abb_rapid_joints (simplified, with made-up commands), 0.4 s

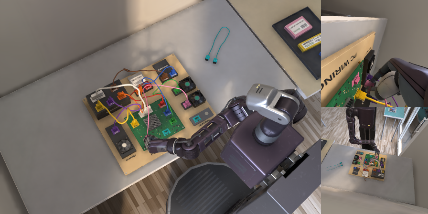R joints 26 8 -89 101 -38 -62 4, 379 158 62, 87 -13 -48, 16 99 3, 3, tips 14 27 105, 13 49 106, 6 37 53, -9 36 47, -18 35 43. Torso joints 737. Base. Camera -14 502 1583, 28 -29 -92, -66 -75 3
MoveAbsJ [25.8,8.4,-88.9,100.9,-37.9,-61.9,4.2], v10, fine, tool0;
g_MoveTo 3.3;
Set_thumb [14.0,27.1,104.5];
Set_index [13.2,48.7,105.9];
Set_middle [5.7,37.3,52.9];
Set_ring [-8.6,36.1,46.7];
Set_little [-18.2,34.7,42.9];
Set_torso [737.2];
Set_base [0.0,0.0,0.0];

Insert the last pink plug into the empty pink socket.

MoveAbsJ [26.1,8.7,-90.0,100.3,-38.6,-61.3,3.1], v20, fine, tool0;
g_MoveTo 0.0;
Set_thumb [14.9,37.5,101.5];
Set_index [14.9,37.3,102.1];
Set_middle [5.7,37.4,52.9];
Set_ring [-8.8,35.5,47.2];
Set_little [-17.9,34.7,42.9];
Set_base [0.0,0.1,0.0];
